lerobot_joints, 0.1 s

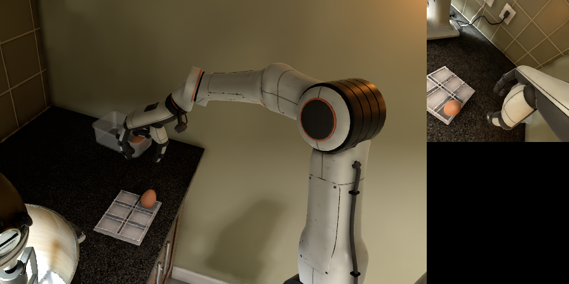R joints 45 15 102 27 49 -89, 554 -346 1021, 0 -6 -100, 100 8 0, 59, tips 21 27 177, 34 107 178, 9 107 178, -14 57 94, -31 56 85. Torso joints 516. Camera 282 359 1651, 8 -81 -59, -96 -23 17
{"j1.pos": 45.1, "j2.pos": 15.0, "j3.pos": 102.4, "j4.pos": 26.8, "j5.pos": 48.8, "j6.pos": -88.6, "grip.pos": 43, "thumb_x.pos": 21.3, "thumb_y.pos": 26.8, "thumb_z.pos": 176.7, "index_x.pos": 33.9, "index_y.pos": 106.6, "index_z.pos": 178.2, "middle_x.pos": 9.3, "middle_y.pos": 107.0, "middle_z.pos": 177.7, "ring_x.pos": -14.1, "ring_y.pos": 56.7, "ring_z.pos": 93.8, "little_x.pos": -30.6, "little_y.pos": 55.7, "little_z.pos": 84.9, "t1.pos": 516.1}

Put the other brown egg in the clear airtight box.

{"j1.pos": 44.4, "j2.pos": 8.8, "j3.pos": 111.5, "j4.pos": 29.4, "j5.pos": 47.3, "j6.pos": -88.9, "grip.pos": 43, "thumb_x.pos": 21.4, "thumb_y.pos": 27.2, "thumb_z.pos": 176.7, "index_x.pos": 33.8, "index_y.pos": 105.8, "index_z.pos": 177.5, "middle_x.pos": 9.3, "middle_y.pos": 107.1, "middle_z.pos": 177.6, "ring_x.pos": -14.4, "ring_y.pos": 56.9, "ring_z.pos": 93.2, "little_x.pos": -29.8, "little_y.pos": 55.7, "little_z.pos": 84.0, "t1.pos": 516.1}
